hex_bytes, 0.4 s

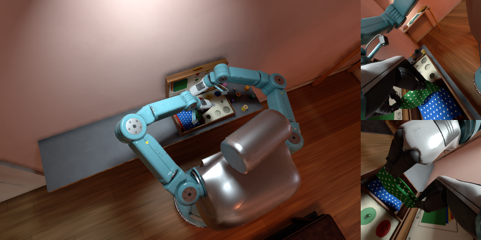R 155 973 547, -10 97 20, -91 0 -42, 0, tips 15 43 123, 16 57 124, 7 45 62. L 198 971 445, 0 100 0, -88 0 -48, 0, tips 8 -41 125, 17 -51 126, 7 -45 65. Base. Camera 1136, 8 92 38, 100 -9 0

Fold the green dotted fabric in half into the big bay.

83D74F919800800800FFC80080080080080080080080080080C755926800800800FF3800800800800800800800800800800800800
